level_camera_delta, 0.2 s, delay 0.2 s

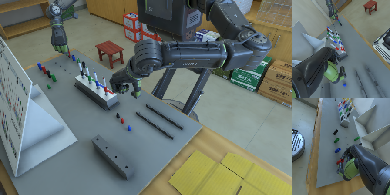R -443 509 948, 1 100 1, 27 1 -96, 2, tips 18 34 106, 18 58 108, 6 44 63, -10 41 57, -22 41 51. L -73 435 511, 0 100 1, 77 0 -64, 9, tips 17 -30 106, 18 -64 108, 6 -43 74, -10 -40 66, -22 -39 60. Base. Camera 1361, -2 66 75, 100 3 0

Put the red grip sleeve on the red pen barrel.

R532451457499500500498t501508496i502493496m500501499r500502499l500500500 L500500500500500500501t500500500i500500500m500500500r500500500l501499499 B500500500
